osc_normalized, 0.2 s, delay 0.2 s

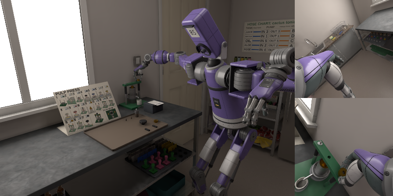R 178 -807 222, 0 0 -100, 64 -77 0, 23, tips 15 26 124, 23 64 125, 6 64 125, -10 40 65. L 329 452 321, 0 0 -100, -100 -9 0, 96, tips 15 12 123, 21 -106 124, 4 -106 125, -13 -107 122. Base. Camera 980 881 611, -44 -85 -29, -88 47 -3

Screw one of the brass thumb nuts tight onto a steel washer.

[-0.002, 0.000, 0.002, 0.001, 0.000, -0.255, 0.86, 0.004, 0.035, -0.026, -0.002, -0.026, -0.013, -0.001, -0.021, -0.015, 0.000, 0.001, -0.008, 0.000, 0.000, 0.000, 0.000, 0.000, 0.000, -1.00, 0.000, 0.000, 0.000, 0.000, 0.000, 0.000, 0.000, 0.000, 0.000, 0.000, 0.000, 0.000, 0.000, 0.000, 0.000]
